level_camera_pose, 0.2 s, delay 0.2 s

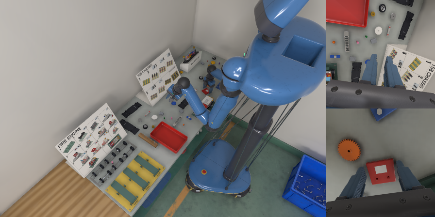R 382 1421 1346, 0 100 0, 56 0 -83, 65. L 42 1146 1002, -35 90 26, -72 -43 54, 19. Base. Camera 1444, 0 78 62, 100 0 0
R595855587500600500556500417065 L511786501465590526428457554019 B500500500

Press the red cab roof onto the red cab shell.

R596858587500600500556500417048 L511787501
